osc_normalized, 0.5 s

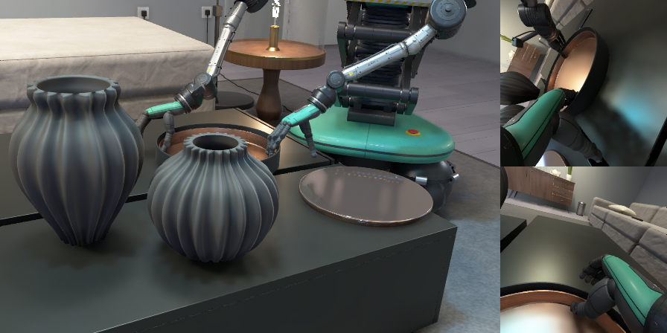R 583 -551 296, 44 -10 -89, 28 -93 24, 47, tips 15 10 125, 21 72 125, 4 72 125, -12 73 122, -28 75 109. L 460 -188 284, 24 8 -97, -32 95 0, 96, tips 15 12 123, 21 -113 121, 4 -106 125, -12 -107 122, -28 -104 102. Camera 1879 27 810, -90 -21 -37, -25 97 5

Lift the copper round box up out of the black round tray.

[-0.003, -0.001, 0.000, 0.000, 0.000, 0.000, 0.40, 0.005, 0.096, -0.019, 0.000, 0.000, 0.000, 0.000, 0.000, 0.000, 0.000, 0.000, 0.000, 0.000, 0.000, 0.000, 0.000, 0.000, 0.000, 0.000, 0.000, 0.000, -0.88, 0.000, 0.000, 0.000, -0.001, 0.072, 0.020, 0.000, 0.000, 0.000, 0.000, 0.000, 0.000, 0.000, 0.000, 0.000]
